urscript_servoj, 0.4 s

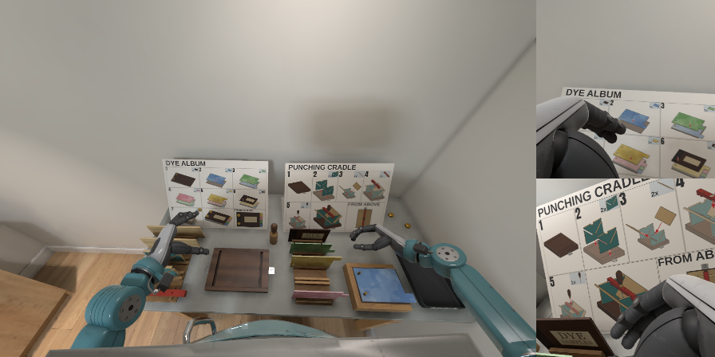R joints -14 38 5 89 98 -50 -3, 364 -311 128, 1 84 -54, 98 -11 -16, 18, tips 15 30 124, 23 63 126, 6 63 125. L joints -31 12 2 132 27 -29 32, 360 191 230, 49 -60 -63, -87 -39 -31, 96, tips 15 12 123, 21 -106 124, 4 -106 125. Torso joints 507. Base. Camera 101 -2 716, 70 -2 -72, -3 -100 0
servoj([-0.2459, 0.6619, 0.0959, 1.5477, 1.7155, -0.8685, -0.0592]) # right
rq_move(207) # right
set_thumb([0.015, 0.030, 0.124]) # right
set_index([0.023, 0.063, 0.126]) # right
set_middle([0.006, 0.063, 0.125]) # right
servoj([-0.5428, 0.2047, 0.0359, 2.3066, 0.4779, -0.5095, 0.5579]) # left
rq_move(0) # left
set_thumb([0.015, 0.012, 0.123]) # left
set_index([0.021, -0.106, 0.124]) # left
set_middle([0.004, -0.106, 0.125]) # left
set_torso([0.507])
set_base([0.000, 0.000, 0.0000])

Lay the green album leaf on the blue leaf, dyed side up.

servoj([-0.2136, 0.4957, 0.0865, 1.4803, 1.7813, -0.8700, -0.3462]) # right
rq_move(206) # right
set_index([0.023, 0.064, 0.126]) # right
set_middle([0.006, 0.064, 0.125]) # right
